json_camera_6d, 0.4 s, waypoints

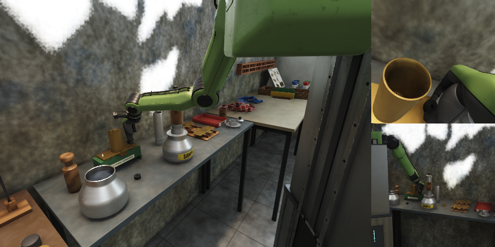R -261 77 899, 1 94 34, -51 -28 81, 10, tips 16 29 125, 15 65 125, 6 43 67, -10 40 59. Base. Camera 480, -2 -94 -34
{"arm": {"position": [-0.261, 0.077, 0.899], "rotation": [-0.861, 0.182, -0.474, -0.508, -0.285, 0.813], "gripper": 0.010, "thumb": [0.016, 0.029, 0.125], "index": [0.015, 0.065, 0.125], "middle": [0.006, 0.043, 0.067], "ring": [-0.010, 0.040, 0.059]}, "base": [0.000, 0.000, 0.000]}

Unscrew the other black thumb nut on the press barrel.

{"arm": {"position": [-0.262, 0.076, 0.897], "rotation": [-0.648, 0.431, -0.628, -0.749, -0.209, 0.629], "gripper": 0.000, "thumb": [0.016, 0.043, 0.120], "index": [0.016, 0.054, 0.122], "middle": [0.006, 0.044, 0.063], "ring": [-0.010, 0.041, 0.057]}, "base": [0.000, 0.000, 0.000]}
